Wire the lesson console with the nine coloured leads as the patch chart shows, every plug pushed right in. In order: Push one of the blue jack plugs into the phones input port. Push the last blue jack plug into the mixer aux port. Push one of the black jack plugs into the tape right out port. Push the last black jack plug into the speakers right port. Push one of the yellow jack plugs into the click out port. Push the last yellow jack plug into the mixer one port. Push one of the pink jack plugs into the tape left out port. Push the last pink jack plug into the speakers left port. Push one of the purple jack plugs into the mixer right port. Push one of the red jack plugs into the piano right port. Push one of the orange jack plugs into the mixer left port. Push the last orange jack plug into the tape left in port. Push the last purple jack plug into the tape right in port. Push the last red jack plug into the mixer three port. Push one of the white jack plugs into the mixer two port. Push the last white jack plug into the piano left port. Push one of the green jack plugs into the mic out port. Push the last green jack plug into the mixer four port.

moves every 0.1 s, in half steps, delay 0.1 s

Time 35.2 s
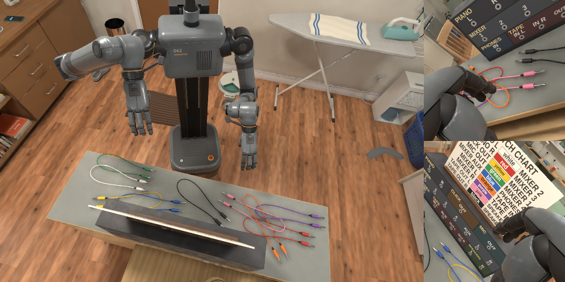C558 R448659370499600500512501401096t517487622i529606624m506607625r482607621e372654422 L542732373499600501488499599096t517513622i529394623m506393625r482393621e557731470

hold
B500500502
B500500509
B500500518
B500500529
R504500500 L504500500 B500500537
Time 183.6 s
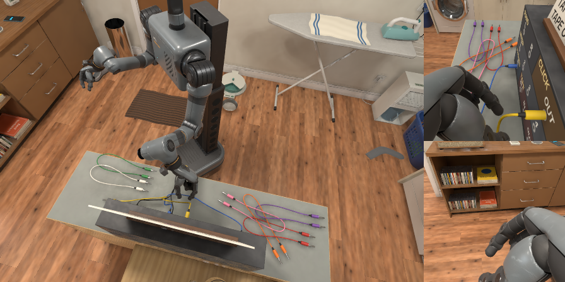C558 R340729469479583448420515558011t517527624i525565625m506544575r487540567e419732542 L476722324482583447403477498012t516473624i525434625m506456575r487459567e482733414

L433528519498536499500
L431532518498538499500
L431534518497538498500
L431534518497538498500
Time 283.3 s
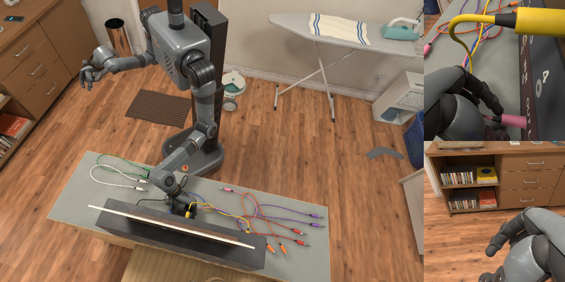C558 R340729469479583448420515558011t517527624i525565625m506544575r487540567e419731542 L480764312489583445405476482013t517474624i525433625m506457574r487460566e500733412

Li500501500
L502500501i500502500
Lt500499500
hold
R501500503 L499500502
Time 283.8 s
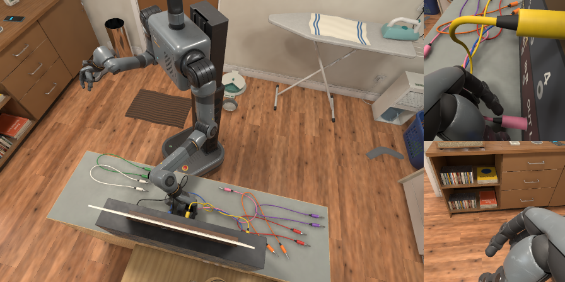C558 R340729469479583448420515558011t517527624i525565625m506544575r487540567e419731542 L480764312489583445405476482012t517474624i525434625m506456575r487460567e500733412

L500494507
L504484517
L506472528
L508460539500502500500
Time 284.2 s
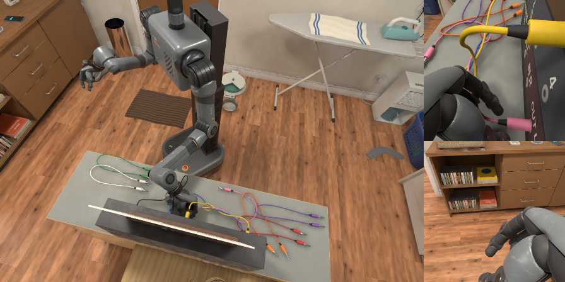C558 R340729469479583448420515558011t517527624i525565625m506544575r487540567e419731542 L481761316489583445405476482012t517473624i525434625m506456575r487460567e501733415

L517448544501508498500e530502527
L526438545501516498500e545498529
R500498500 L535430542499526497500e557494534
L542428539499534497500e563490538
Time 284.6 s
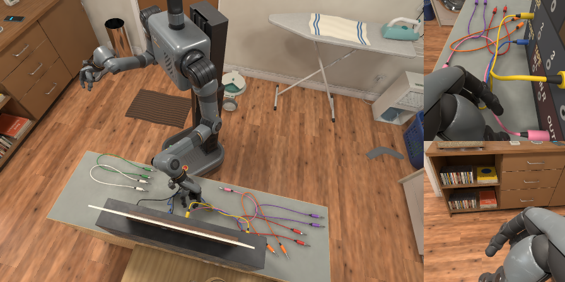C558 R340729469479583448420515558011t517527624i525565625m506544575r487540567e419732542 L486748325484583447403477494012t517473624i525434625m506456575r487460567e509733422

L546434536499538497500e569484540
L544446531499538497500e570478543
L541466524499538494500
L542484520499538494500e576464551
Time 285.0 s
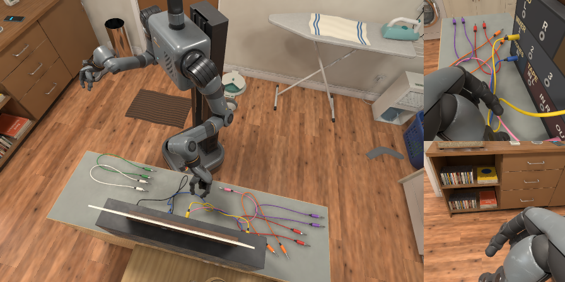C558 R340729469479583448420515558011t517527624i525565625m506544575r487540567e419731542 L495736332472583452404479521012t517473624i525434625m506456575r487460567e524729431

L539500518499540497500e586452555
L538508515499540497500e579444558
L539514513499540497500e563446562
L539516513499538497500e548448559
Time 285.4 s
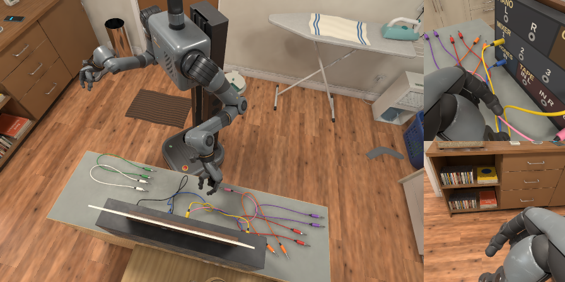C558 R340729469479583448420515558011t517527624i525565625m506544575r487540567e419732542 L503737335461584462414482548012t517473624i525434625m506456575r487460567e540718443

L540520512499538497500e541448555
L538524510499538497500e539446547
L538528510499538497500e532454539
L540528509499540497500e525458531
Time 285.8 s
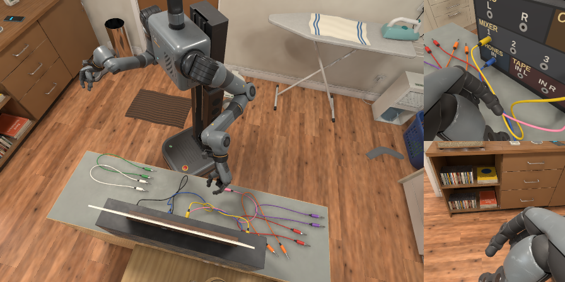C558 R340729469479583448420515558011t517527624i525565625m506544575r487540567e419732542 L511742338453584474431483571012t517473624i525434625m506456575r487460567e548707453

L540528509499540497500e523458524
L537526509499538497500e517468518
L537526509499538497500e510480514
L538526510499538497500e506488506
